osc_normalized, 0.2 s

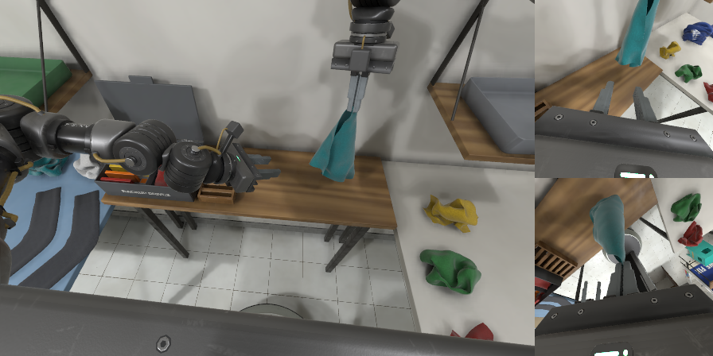R 562 -138 360, -30 -6 -95, -38 -91 17, 2. L 474 36 233, 49 -69 -53, -81 -58 0, 35. Base. Head 6 54. Camera 122 8 680, 58 6 -81, 10 -99 0

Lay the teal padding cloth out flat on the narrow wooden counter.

[0.000, 0.000, 0.000, 0.000, 0.000, 0.000, 1.00, 0.008, -0.095, -0.033, -0.008, -0.010, 0.079, 0.35, 0.000, 0.000, 0.000, 0.000, 0.000]
